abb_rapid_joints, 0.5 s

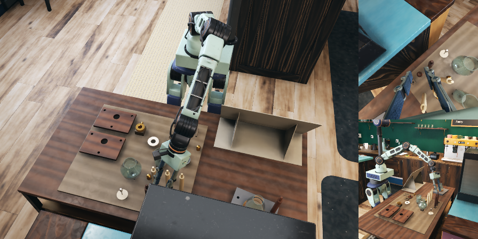R joints -21 57 -27 69 10 37 32, 757 12 994, 38 -22 -90, -48 -87 1, 40. Torso joints 446. Base. Camera 1266 191 2060, -61 -14 -78, -24 97 1
MoveAbsJ [-21.2,56.7,-26.8,68.6,9.8,37.1,31.9], vmax, fine, tool0;
g_MoveTo 40.4;
Set_torso [445.6];
Set_base [0.0,0.0,0.0];

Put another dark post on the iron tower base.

MoveAbsJ [-20.6,62.1,-25.6,68.5,10.5,31.9,32.9], vmax, fine, tool0;
